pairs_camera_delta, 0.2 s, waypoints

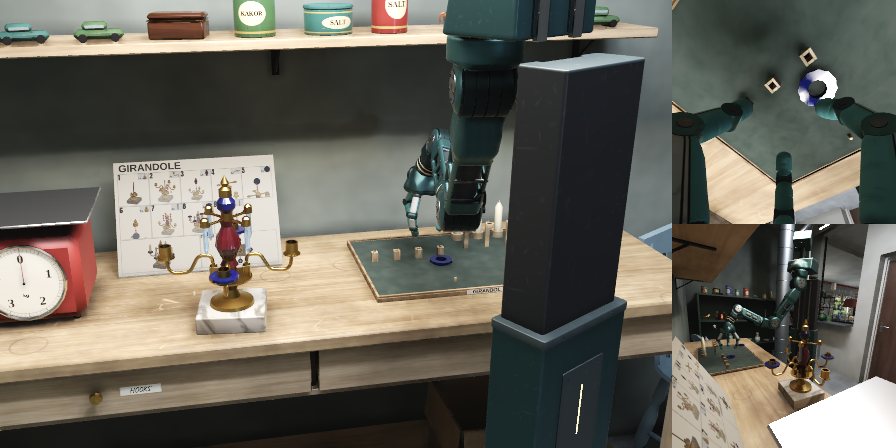R 222 4 1898, 0 94 34, 52 29 -80, 71, tips 0 -43 153, 38 22 153, -38 22 152. Base. Camera 761, -1 -94 -34

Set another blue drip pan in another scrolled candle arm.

position x=+40 y=+31 z=+1 rotation rx=-0.1 ry=+0.9 rz=-0.1 grip=+1 thumb thumb_x=+0 thumb_y=+0 thumb_z=+0 index index_x=+0 index_y=+0 index_z=+0 middle middle_x=+0 middle_y=+0 middle_z=+0 | base forward=+0 left=+0 turn_left=+0.1
